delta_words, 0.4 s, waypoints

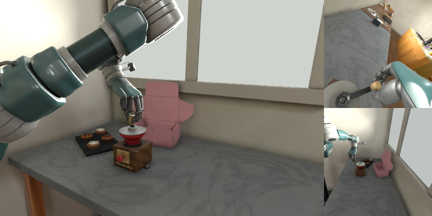R -101 184 638, 0 100 1, 80 1 -61, 15, tips 15 31 124, 24 62 126, 6 61 125, -10 43 56, -22 42 51. Base. Camera 398, 0 23 97, 100 -1 0

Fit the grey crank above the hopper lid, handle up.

R down 11 tipaway 0 close 14t502515495i498491497m500493497r499500500l500500500
